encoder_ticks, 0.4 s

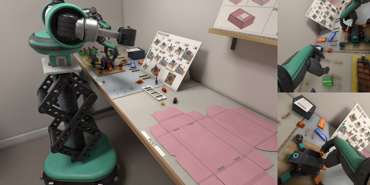R joints 80 6 -96 117 42 -108 116, 325 91 94, 0 0 -100, 99 -16 0, 21, tips 14 29 124, 24 65 125, 6 66 125, -10 41 59, -22 41 54. L joints 101 101 -94 118 112 -62 -39, 382 354 185, 0 0 -100, -63 77 0, 21, tips 15 -22 125, 15 -72 125, 6 -43 74, -10 -40 66, -22 -39 60. Torso joints 298. Base. Camera -97 -1147 494, 41 78 -47, 89 -46 -1
2962,2116,959,3383,2522,815,3366,21,14,29,124,24,65,125,6,66,125,-10,41,59,-22,41,54,3193,3195,979,3390,3326,1339,1609,21,15,-22,125,15,-72,125,6,-43,74,-10,-40,66,-22,-39,60,298,0,0,2048

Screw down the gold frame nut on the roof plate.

3000,2178,939,3438,2509,936,3238,22,14,29,124,24,65,125,6,66,125,-10,41,65,-22,40,58,3194,3195,981,3391,3325,1338,1612,21,15,-21,125,15,-72,125,6,-44,74,-10,-40,66,-21,-39,60,297,0,0,2048
